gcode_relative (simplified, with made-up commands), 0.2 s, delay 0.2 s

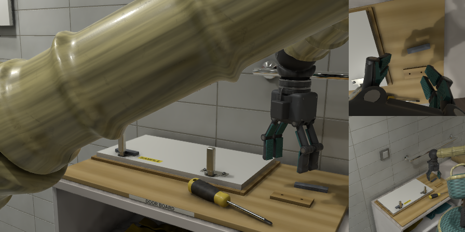R 661 -490 85, 0 0 -100, -51 -86 -1, 83. Camera -139 -635 344, 87 46 -21, 47 -88 0

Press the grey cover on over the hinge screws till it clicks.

G91 G1 X14.3 Y-15.7 Z-12.9 A-0.1 B0.2 C9.9 S83.1
